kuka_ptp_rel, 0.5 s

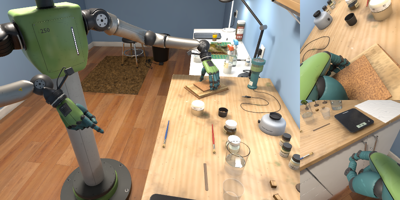R joints 58 51 -75 129 37 -64 108, 459 -61 144, -1 60 -80, 97 -20 -16, 0, tips 33 78 94, 29 110 121, 5 41 64, -10 38 59, -22 37 54. L joints 3 62 9 61 93 -65 -53, 453 645 32, 0 -10 -100, -95 30 -2, 96, tips 15 9 124, 21 -103 125, 4 -102 125, -12 -102 123, -28 -98 106. Camera 1093 -277 635, -66 52 -54, 64 77 -5

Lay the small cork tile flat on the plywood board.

L: PTP_REL {A1 -0.04, A2 0.01, A3 0.01, A4 0.05, A5 0.01, A6 0.02, A7 0.03}
L: SET_thumb({thumb_x 0.2, thumb_y 17.6, thumb_z -6.7})
L: SET_index({index_x 0.1, index_y -15.6, index_z -6.7})
L: SET_middle({middle_x 0.2, middle_y -12.9, middle_z -3.7})
L: SET_ring({ring_x -0.1, ring_y -10.4, ring_z -4.2})
L: SET_little({little_x -0.1, little_y -9.4, little_z -5.3})
